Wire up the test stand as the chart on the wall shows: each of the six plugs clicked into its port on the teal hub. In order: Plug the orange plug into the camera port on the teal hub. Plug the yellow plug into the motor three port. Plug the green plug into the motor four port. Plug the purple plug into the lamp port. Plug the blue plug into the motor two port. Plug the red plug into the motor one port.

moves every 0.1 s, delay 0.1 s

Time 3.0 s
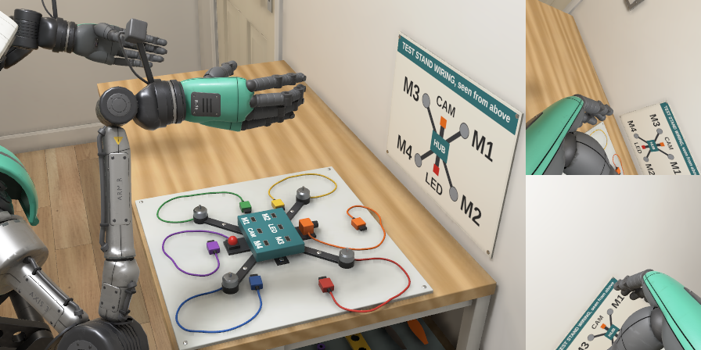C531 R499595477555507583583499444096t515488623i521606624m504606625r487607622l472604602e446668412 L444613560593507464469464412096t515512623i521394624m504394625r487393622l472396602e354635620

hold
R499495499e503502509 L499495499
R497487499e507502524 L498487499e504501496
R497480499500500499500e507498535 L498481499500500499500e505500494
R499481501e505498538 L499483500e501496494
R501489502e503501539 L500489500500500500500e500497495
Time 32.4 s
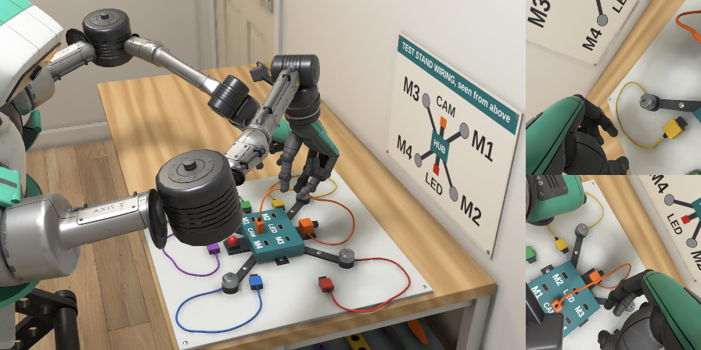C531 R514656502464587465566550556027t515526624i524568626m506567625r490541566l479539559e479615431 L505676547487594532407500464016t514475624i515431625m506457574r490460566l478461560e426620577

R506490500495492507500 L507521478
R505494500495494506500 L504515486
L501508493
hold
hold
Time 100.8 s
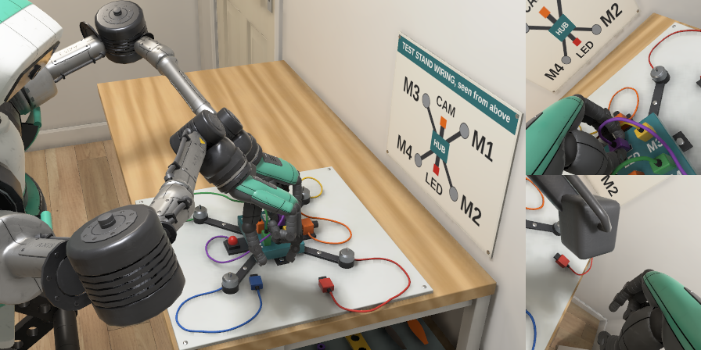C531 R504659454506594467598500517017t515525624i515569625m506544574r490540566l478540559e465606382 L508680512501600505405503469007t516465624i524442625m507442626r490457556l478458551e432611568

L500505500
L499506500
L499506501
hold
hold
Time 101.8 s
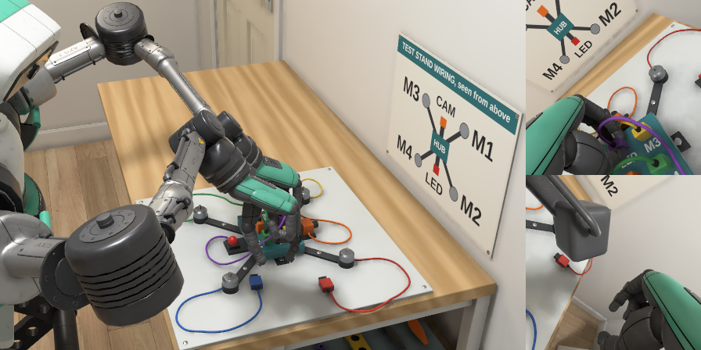C531 R504659454506594467598500517017t515525624i515569625m506544574r490540566l478540559e465606382 L508681512502600504405503469007t515465624i524443625m505443625r490457556l478458551e432612567

L499511501e502502498
L499513501e502502498
L499514501
hold
hold
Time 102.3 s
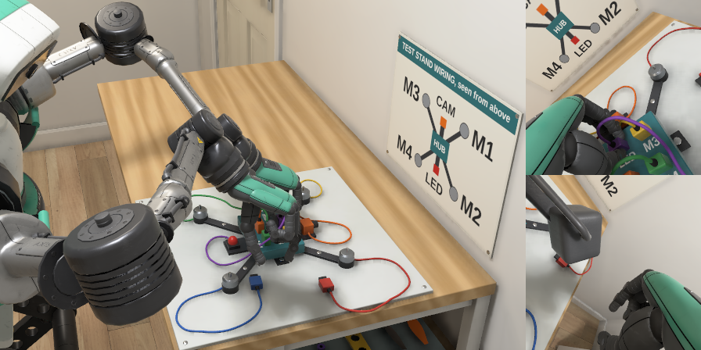C531 R503659454506594467598500517017t515525624i515569625m506544574r490540566l478540559e465606382 L508682512503600504405504469006t516465624i524443625m508443625r490457556l478458551e432611567

L499508501
L499503501
L499501500
L499499500
hold
L500499500
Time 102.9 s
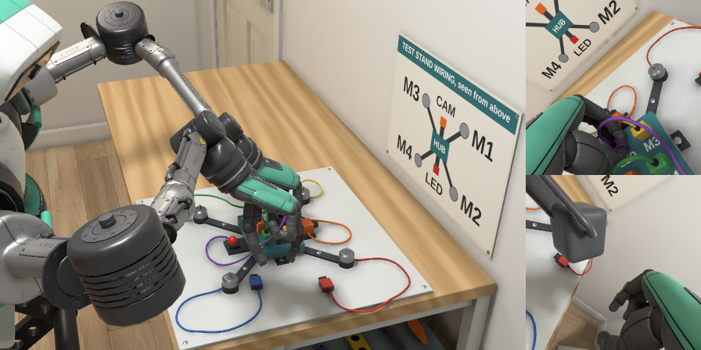C531 R504659454506594467598500517017t515525624i515569625m506544574r490540566l478540559e465606382 L508682512501600504405503469007t516465624i524442625m508443625r490457556l478458551e432611567

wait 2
Lt502473488i497513495m498514493r500500501l500500501
L499500500t501487495i498504498m499504497r500502503l501502504
Lt499503499i500494500m499494499r500501505l501502506
L500499500t499509500i500491500m498490499r500502505l501502507
L500496500t499510501i500491500m498490500
R499501501 L500492501t499510501i500492500m499494501r500500502l500501503
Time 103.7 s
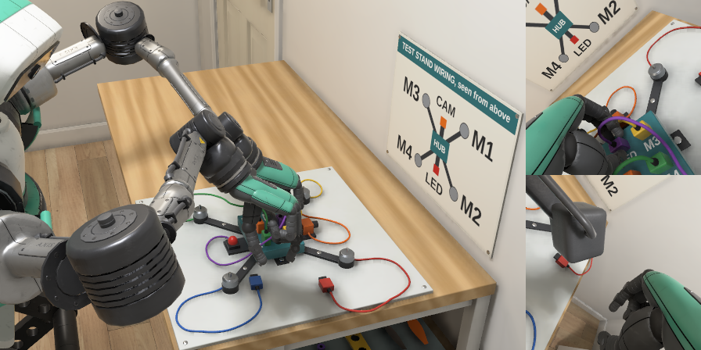C531 R504659454506594467598500517017t515525624i515569625m506544574r490540566l478540559e465606382 L508681512501600505405503469022t515471624i524435625m507434625r490459562l479461558e432611567

R497507507 L499483502t499507501m500499501r500500502
R495514514 L499475504500500501500
R492522523e513498524 L498476507499502504500i500501501m500501500r500500502
R490527529e516500531 L498481510498504508500t500499500r500500502
R489529533e517503538 L499483512498505512500t500497500i500502501
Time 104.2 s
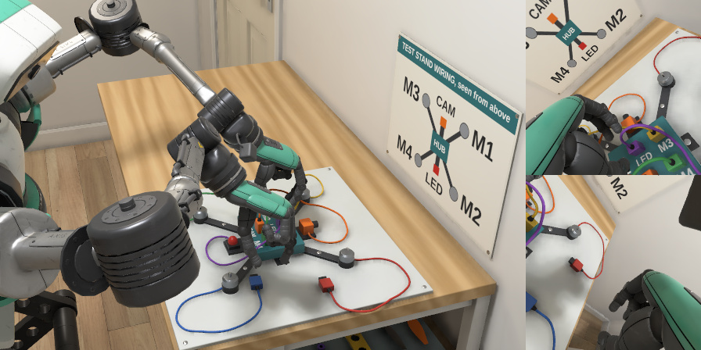C531 R501668464505594466599500517017t515525624i515569625m506544574r490540566l478540559e471606392 L507670515495600503404496472030t515477625i524431626m506433625r490459565l479461559e429607570

R489529535e516504541 L500481511497506515500t500496500i500502500
R490529531 L501479510497507516500
R491528524 L501477508497508516500
R494524515 L501479505497508517500
R497516509 L503480504497507516500
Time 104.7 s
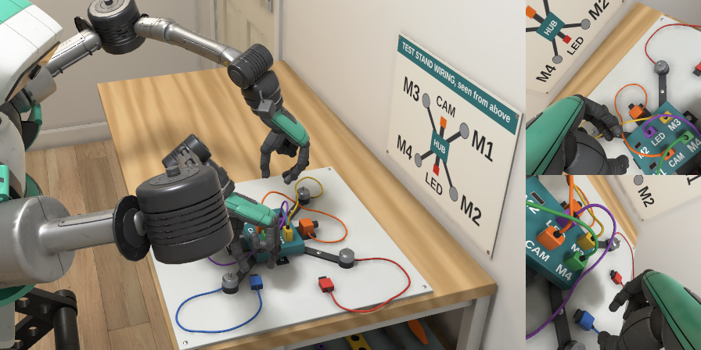C531 R496683478505594466599501517017t515525624i515569625m506544574r490540566l478540559e478610410 L506659520466594500407466487026t515474625i524433626m506433625r490459565l479461559e431606567

R498508504 L505486502497507515500
L505493500497507515500
L505497499497506512500
R500500499 L504499499498504509500
L502500500499502505500
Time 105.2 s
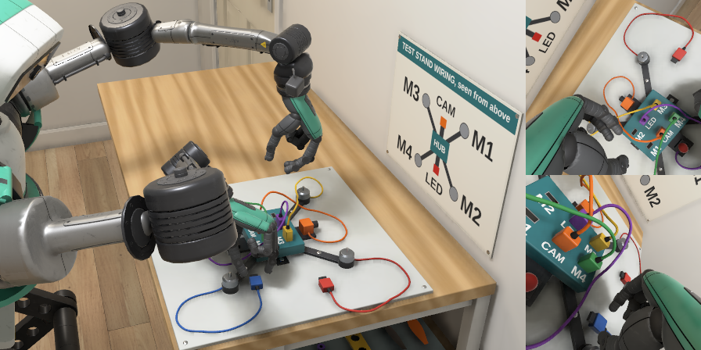C531 R496686479505594466599501517017t515525624i515569625m506544574r490540566l478540559e478611411 L508654520444583500417444500025t515473625i524433626m506433625r490459565l479461559e438609556

L501500501500501502500
L500500501
hold
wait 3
L500500501
hold
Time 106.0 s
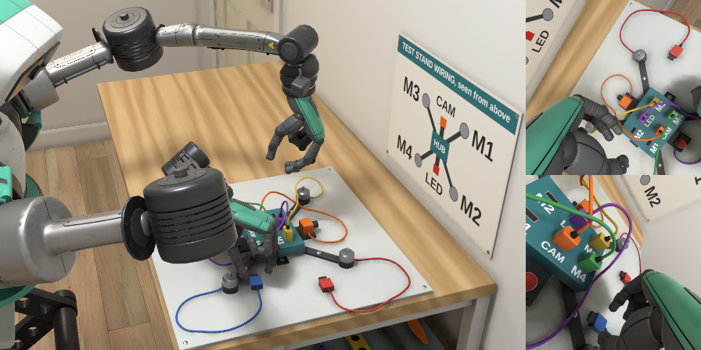C531 R496686479505594466599501517017t515525624i515569625m506544574r490540566l478540559e478611411 L508654520443582501418443501025t515473625i524433626m506433625r490459565l479461559e439609555

L500500500
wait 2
R501502500497505501500
R501504501495510503500t500506499i500495499m500500499r500500499
R501506502494510503500t500501500i500499500m500500501r500501500
R502506501495508503500t500504500i500497500m499500500r500500499
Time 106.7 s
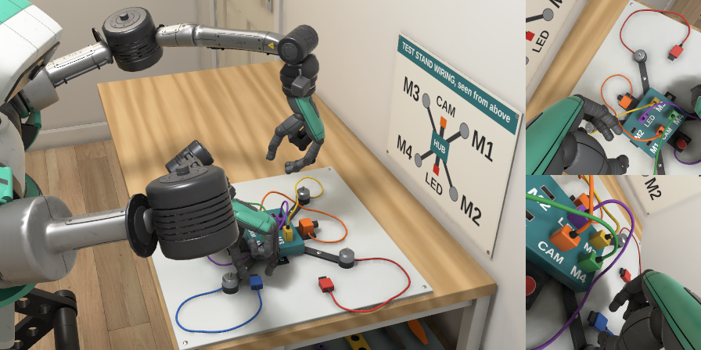C531 R496687479499592462600504508013t515527624i515567625m506543574r490540566l478540559e479613417 L508654520443582501418443500025t515473625i524433626m506433625r490459565l479461559e439610554

R501507500t501510498i501491498m500500498r500500498l500500498e501503509
R501507500499501500500t500501500i500499500m500501500r500499500l500499500e500500506
R501506500t500496501i499503501m500500501r500500501
R501506500t501494501
R501505500t501496501
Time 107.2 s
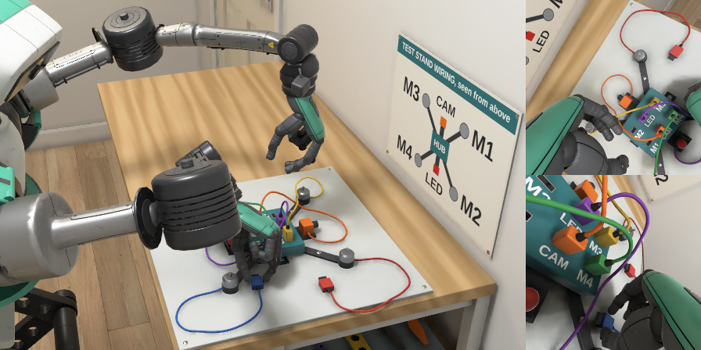C531 R496690480495591458600507502012t515528624i515566625m506544574r490540566l478539559e479614420 L508654520443582501418443500025t515473625i524433626m506433625r490459565l479461559e439609554

R501502500t500499500 L501500500
hold
Rt500501500
Rt500503500i500499500 Lt500502500i500498500m500498500
R500502500501500497500t500505500i500496500 Lt500503500i500497500m500497500
R501502500502500495500t500505500
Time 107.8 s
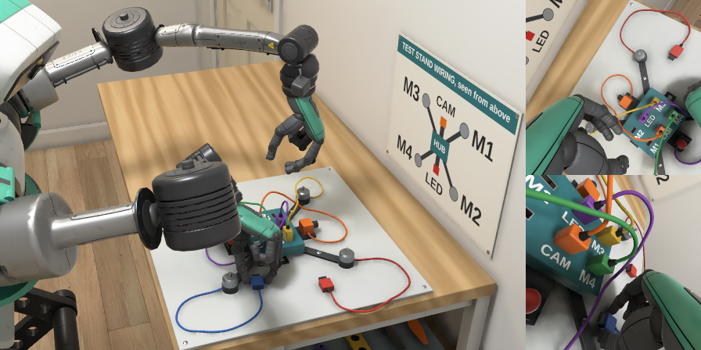C531 R497691480497591458600504502010t515528624i515564625m506543574r490540566l478539559e479614420 L508654520443582501418443500028t515475625i524431626m506431625r490459565l479461559e439610554

R500501500501500496500t500505500 Lm500499500
R500501500t501505499i501497499
Rt502513496i502489496m500500497r500500498l501501498
Rt503520493i503482493r500500497
R500498499t504521493i503481493m500500497l501501497
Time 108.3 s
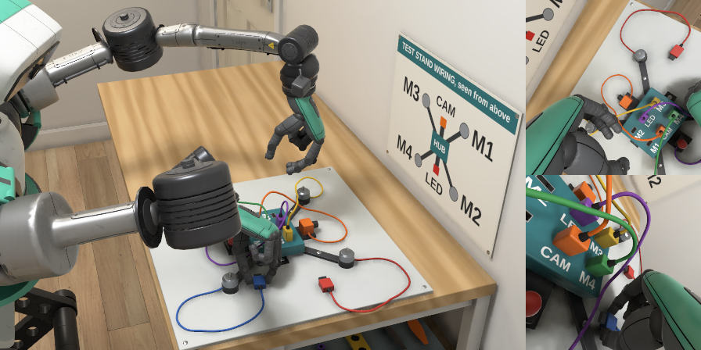C531 R497691480500591459600500502007t514531624i516562625m506544572r490540564l479539558e479614421 L508654520443582501418443500031t515476625i524430626m506430625r490459565l479461559e439610554

R500495499500499500500i503481493m500500497r500500497
R499489501498496498500t503517495i503484495m500500497r500500497l500500498
R499484502496493495500t501511497i501490497m500500497r500500497l500500498
R498482503494489493500t501509498i501492498m500500497r500500497l500500498
R498481503492487492500m500500497l500501498
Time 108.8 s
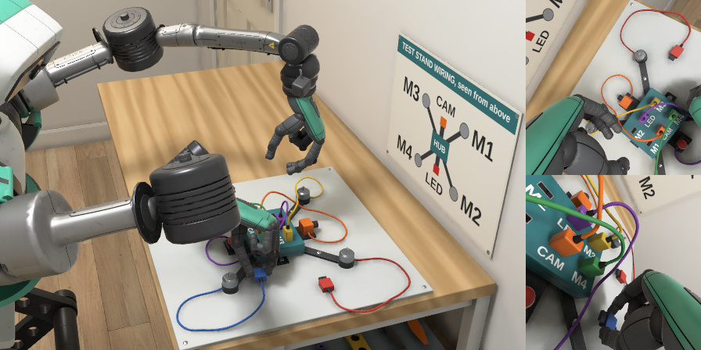C531 R497685480510589455599495512007t515531624i515562625m506544568r490540560l479540554e478610421 L508654520443582501418443500031t515476625i524430626m506430625r490459565l479461559e439609554

R498480504491486492500m500500497r500501497l500501498
R498480506491485492500m500500497l500501498e493481508
R499482507491485492500
R499482508491485491500m500501498r500501499l500501498
R499482509491486491500
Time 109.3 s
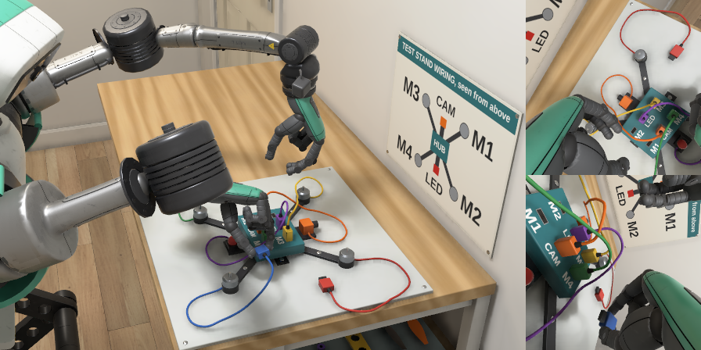C531 R498674483538576447590484541007t516531624i515562625m506544564r490541557l478541552e475601425 L508654520443582501418443500031t515476625i524430626m506430625r490459565l479461559e439610554

R499484510491486492500
R500486512491485492500r499501499
R500487514491485491500
R500489515491485491500
R500491516491485492500e497496507
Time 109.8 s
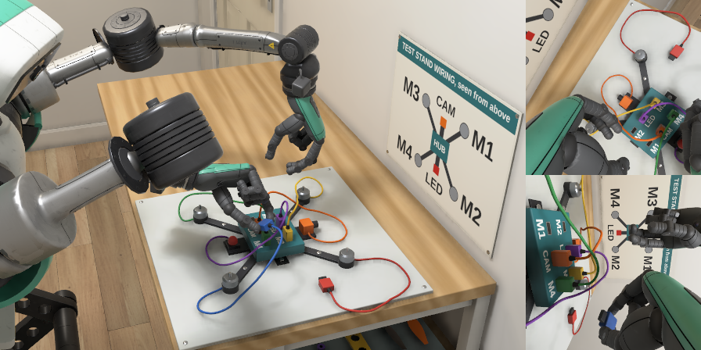C531 R499666490563559450572480567008t516531624i515562625m506545563r490542556l478542551e472595430 L508654520443582501418443500031t515476625i524430626m506430625r490459565l479461559e439610554

R501493517492485492500e500502505
R501495518492485491500e503507504
R501497518491485491500e506513502
R502497518491485492500e507514498
R502496517492485492500i502490497r500501500e502505500
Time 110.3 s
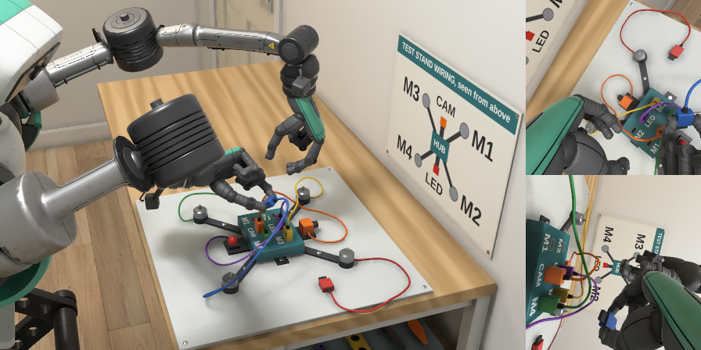C531 R501662501584539462547484587008t516531624i515562625m506545563r490542556l478542551e474599431 L508654520443582501418443500031t515476625i524430626m506430625r490459565l479461559e439610554

R501495517492485491500t500512496i502488496e501501499
R501495515492486492500t500510497i502490497m500500499e502503496
R501495512492487493500e501500494 L500500500500501500500
R501495509493489494500t500508498i501491498 L503499498500507500500
R501496506495491495500 L504499497500512500500
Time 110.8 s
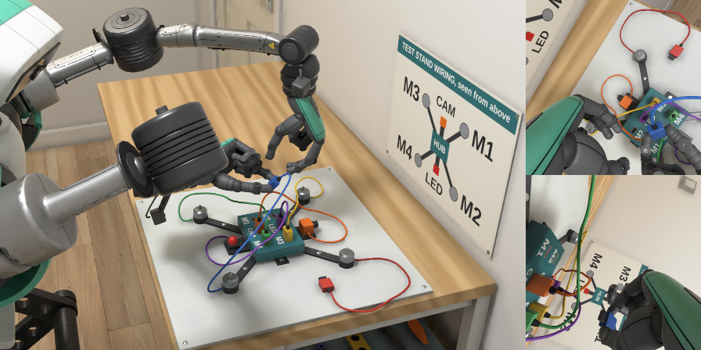C531 R502659509595522480522493597008t516531624i516562625m506545562r490543556l478542551e474599430 L509654520443582503418443504031t515476625i524430626m506430625r490459565l479461559e439610553

R501498502498495497500i501491497 L502500498500509500500
R500499500 L501500499
hold
hold
R500500500
hold
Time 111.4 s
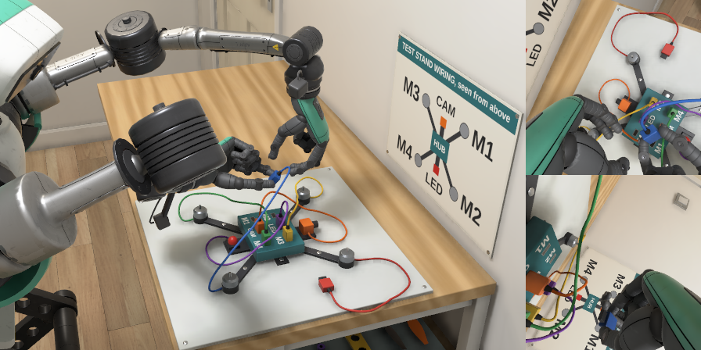C531 R502659510597519484518494598008t516531624i515562625m506545562r490543556l478542551e474598429 L510655520443582508419443511031t515476625i524430626m506430625r490459565l479461559e440610552

L499499500
hold
hold
L500499499
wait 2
L498499493t500497500i500502500m500501500
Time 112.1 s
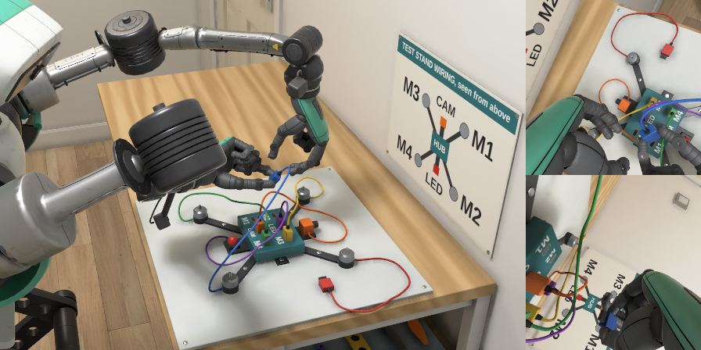C531 R502659510597519484518494598008t516531624i515562625m506545562r490543556l478542551e474599429 L509654519443582508419443510031t515476625i524430626m506430625r490459565l479461559e440610552

L497498486501500501500t501491498i499505499m500504499l500500499
L497498481t500497500i500504500m500502500l501500500
L497499480501501502500t500495499i500503499m500502499
L496501482t501490497i499505498m500505498r500500498l500499498
L495503486500501502500t500502500i500499500m500501500r500500501l500500501
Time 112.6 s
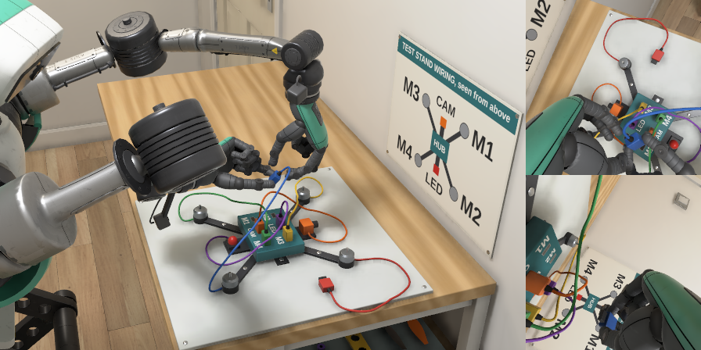C531 R502659509597519484518494598008t516531624i515562625m506545562r490543556l478542551e474599429 L508654511441581509420441510021t515470624i524435625m506433625r490459565l479461559e442610547

L494505492i500498501l500500501
L495505497500500501500t499508502
L497503500t500503501
hold
hold
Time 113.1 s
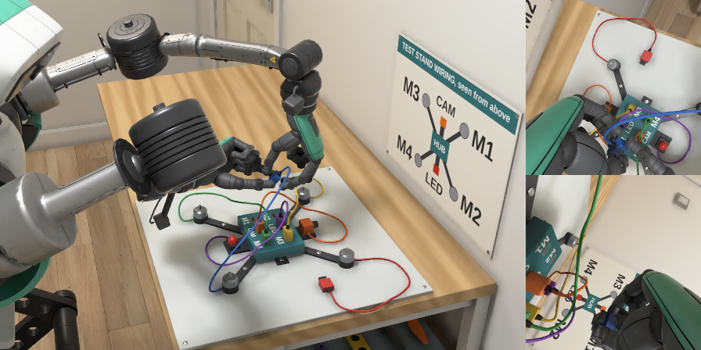C531 R502659510597519484518494598008t516531624i515562625m506545562r490543556l478542551e474599429 L506656508440579510421439511024t515473624i523434626m506434625r490459566l479461560e442610547

hold
Lt500494500i500505500m500504500
L500499500
Lt500494500i500506500m500504500
Lt500495500i500506500m500504500
Lt500495500i500506500m500504500
